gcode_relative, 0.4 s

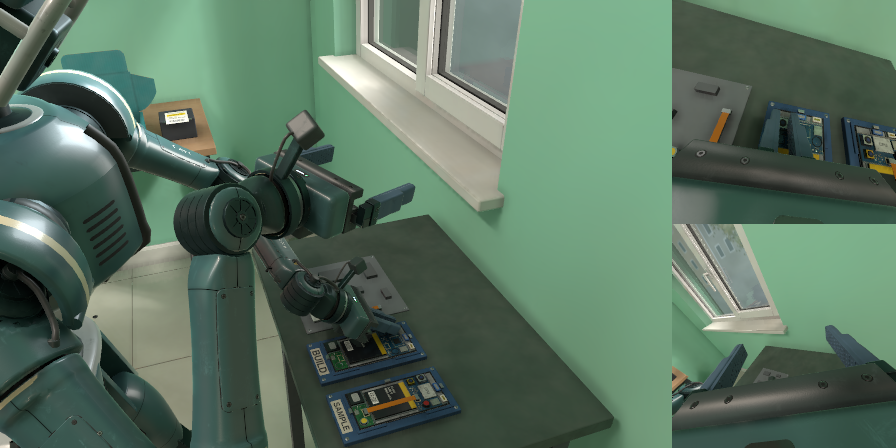R 436 -111 470, 78 60 -16, 59 -80 -12, 110. L 543 103 28, 81 8 -58, 11 -99 0, 13. Base. Camera 299 -669 757, 15 84 -53, 98 -20 -3

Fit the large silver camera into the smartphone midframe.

T2 G91 G1 X-2.2 Y2.0 Z-7.1 A0.4 B0.5 C0.4 S0.2
